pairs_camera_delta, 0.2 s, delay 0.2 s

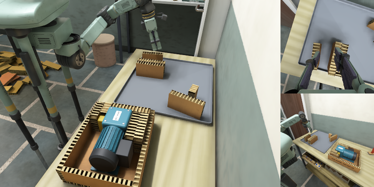R 87 -263 1003, 29 76 58, -2 61 -79, 44. Base. Camera 1490, 0 -78 -63

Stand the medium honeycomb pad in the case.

position x=+9 y=-7 z=+53 rotation rx=+1.7 ry=+6.6 rz=+3.0
